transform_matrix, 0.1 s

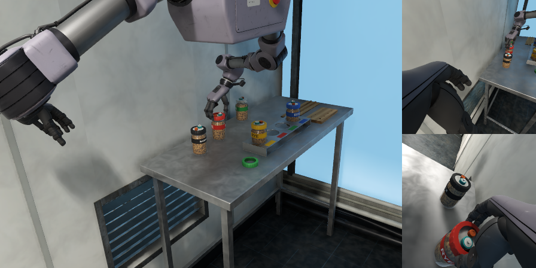R 424 -433 118, 0 -1 -100, 34 94 -1, 57, tips 14 11 124, 24 83 125, 5 84 125, -12 43 56, -28 40 51. L 353 330 322, -30 -39 -87, -77 63 -2, 87, tips 15 4 124, 25 -97 126, 5 -98 126, -15 -98 121, -38 -95 107. Base. Camera -559 744 687, 63 -67 -39, -75 -66 -7
right matrix: -0.941 0.339 -0.005 0.424 0.339 0.941 -0.010 -0.433 0.001 -0.011 -1.000 0.118; gripper: 0.057; thumb: 0.014 0.011 0.124; index: 0.024 0.083 0.125; middle: 0.005 0.084 0.125; ring: -0.012 0.043 0.056; little: -0.028 0.040 0.051
left matrix: -0.557 -0.772 -0.304 0.353 -0.664 0.635 -0.395 0.330 0.498 -0.018 -0.867 0.322; gripper: 0.087; thumb: 0.015 0.004 0.124; index: 0.025 -0.097 0.126; middle: 0.005 -0.098 0.126; ring: -0.015 -0.098 0.121; little: -0.038 -0.095 0.107
base: 0.000 0.000 0.000

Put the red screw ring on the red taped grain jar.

right matrix: -0.645 0.764 -0.009 0.419 0.764 0.645 -0.006 -0.430 0.001 -0.011 -1.000 0.107; gripper: 0.042; thumb: 0.018 0.052 0.113; index: 0.023 0.062 0.122; middle: 0.005 0.063 0.120; ring: -0.012 0.042 0.056; little: -0.027 0.039 0.052
left matrix: -0.557 -0.772 -0.305 0.352 -0.665 0.635 -0.393 0.331 0.498 -0.016 -0.867 0.322; ring: -0.016 -0.098 0.121; little: -0.038 -0.096 0.107
